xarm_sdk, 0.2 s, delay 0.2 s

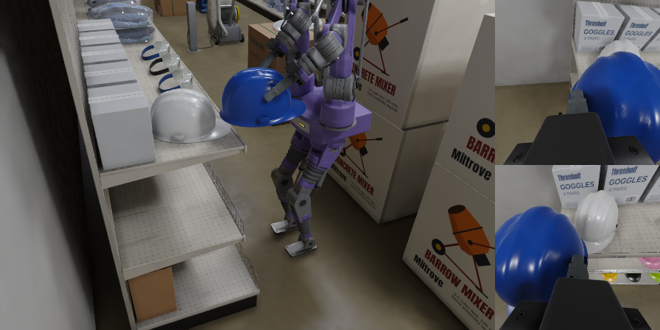R 374 227 1043, 70 7 -71, -6 -99 -16, 0. L 413 418 1041, 74 -17 -65, -8 -98 17, 0. Camera 920 1479 1559, -32 -77 -56, -93 37 2
right.set_servo_cartesian([373.9, 226.6, 1043.0, -167.3, -43.6, -12.1])
right.set_gripper_position(0)
left.set_servo_cartesian([413.3, 418.3, 1041.1, 165.1, -47.8, 6.6])
left.set_gripper_position(0)

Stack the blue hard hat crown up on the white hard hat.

right.set_servo_cartesian([436.8, 189.0, 1093.3, -164.9, -44.1, -17.1])
left.set_servo_cartesian([486.3, 360.8, 1091.7, 162.9, -47.6, 2.3])
left.set_gripper_position(4)
